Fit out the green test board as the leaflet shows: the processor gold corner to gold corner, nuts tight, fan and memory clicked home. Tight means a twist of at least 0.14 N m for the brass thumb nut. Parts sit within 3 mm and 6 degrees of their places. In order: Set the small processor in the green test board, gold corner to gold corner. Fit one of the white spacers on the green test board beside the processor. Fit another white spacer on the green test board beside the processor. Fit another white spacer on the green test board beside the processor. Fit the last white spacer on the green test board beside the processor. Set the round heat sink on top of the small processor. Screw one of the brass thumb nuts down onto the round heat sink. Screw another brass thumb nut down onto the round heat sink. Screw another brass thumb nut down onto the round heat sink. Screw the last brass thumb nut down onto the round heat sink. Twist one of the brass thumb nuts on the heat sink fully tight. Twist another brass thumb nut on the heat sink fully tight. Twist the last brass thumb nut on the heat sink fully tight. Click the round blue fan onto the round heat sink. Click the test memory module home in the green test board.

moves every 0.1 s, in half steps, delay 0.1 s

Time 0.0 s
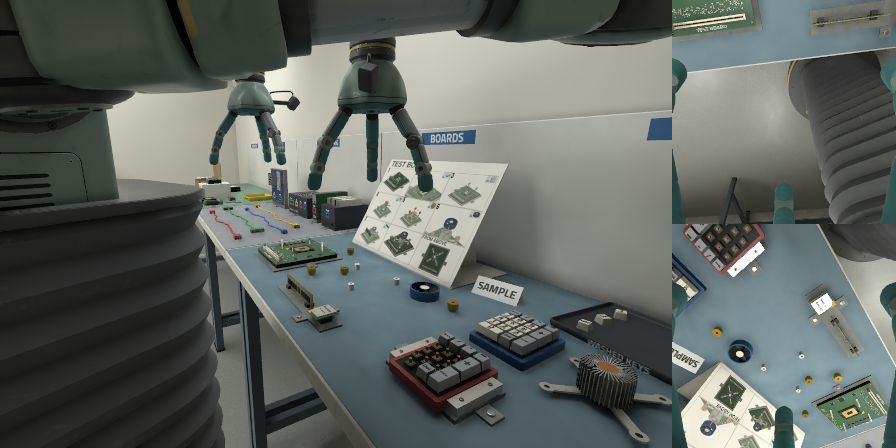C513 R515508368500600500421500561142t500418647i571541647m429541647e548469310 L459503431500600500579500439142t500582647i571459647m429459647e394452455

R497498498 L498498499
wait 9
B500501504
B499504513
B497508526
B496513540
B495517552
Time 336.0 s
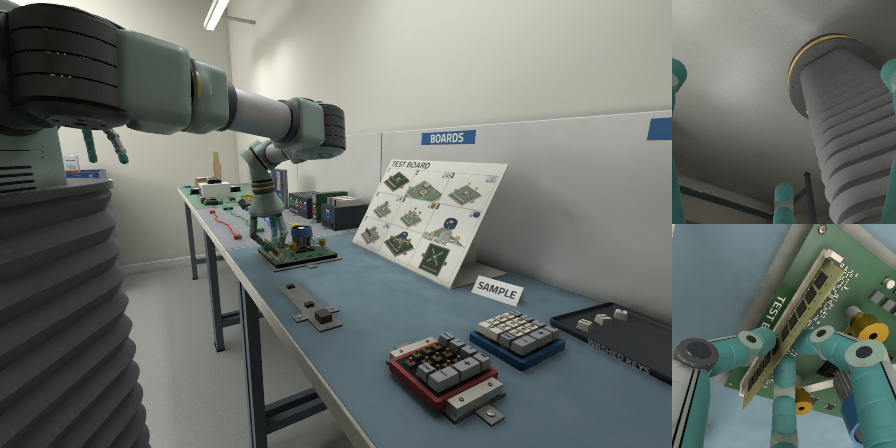C513 R459563469510599505587489548016t500483646i514508646m487508646e495490411 L360503443500600500600500500142t500582647i571459647m429459647e293452423

R498490499
R499478497t500501500
R499462497
R497444496
R492424498
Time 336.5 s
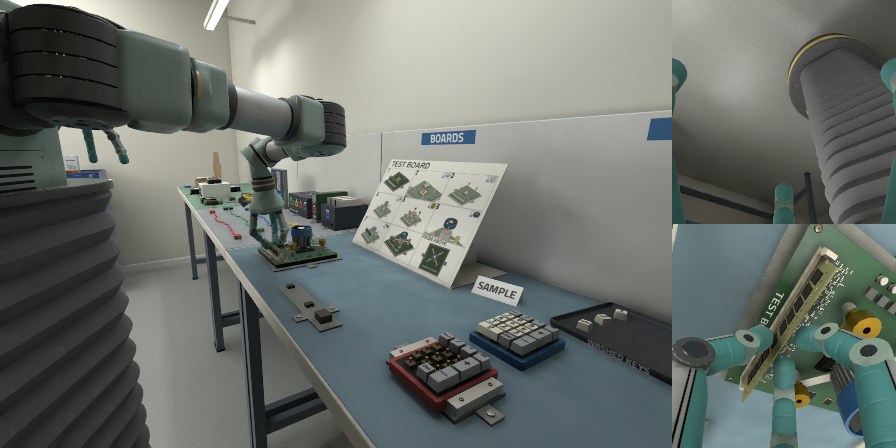C513 R459560469510599505587489548020t500482646i516509646m484509647e495489411 L360503443500600500600500500142t500582647i571459647m429459647e293452423

R485412503
R472414505
R463426509
R458444509
R463462509
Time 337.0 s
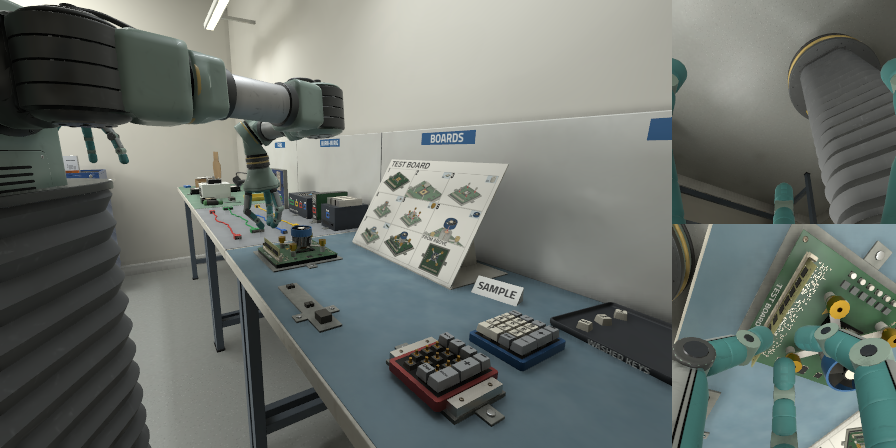C513 R455546470510599505587489548020t500482646i516509646m484509647e494481412 L360503443500600500600500500142t500582647i571459647m429459647e293452423

R469476506
R479486504
R487490502
hold
hold
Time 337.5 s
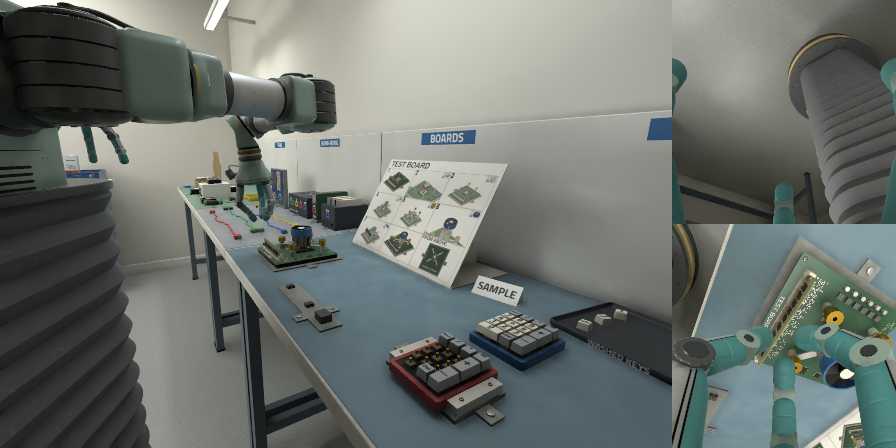C513 R450542471510599504587489548020t500482646i516509646m484509647e491478415 L360503443500600500600500500142t500582647i571459647m429459647e293452423

hold
hold
hold
hold
hold
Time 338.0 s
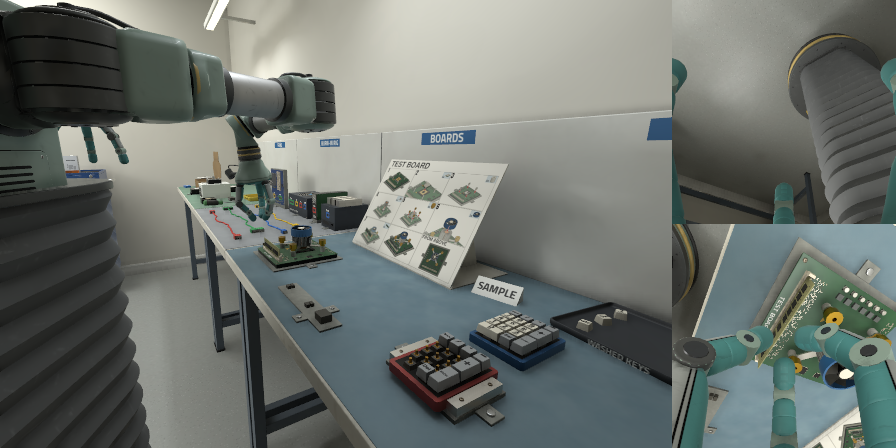C513 R450542471510599505587489548020t500482646i516509646m484509647e491478415 L360503443500600500600500500142t500582647i571459647m429459647e293452423

hold
hold
hold
hold
hold
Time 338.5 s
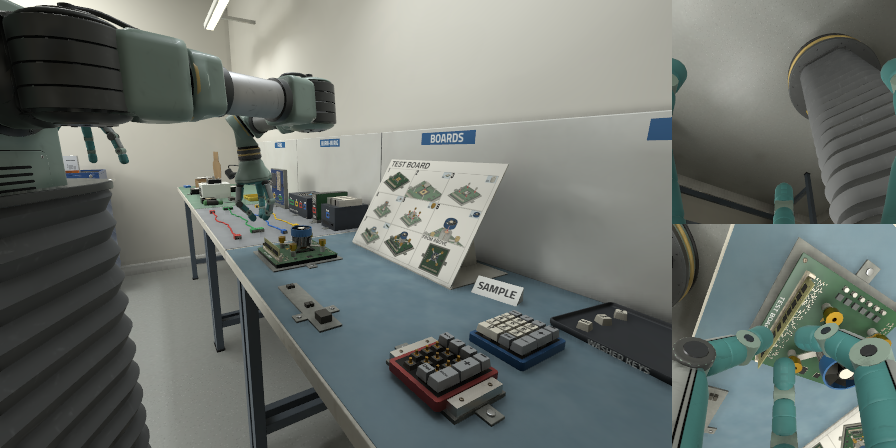C513 R450542471510599505587489548020t500482646i516509646m484509647e491478415 L360503443500600500600500500142t500582647i571459647m429459647e293452423

done
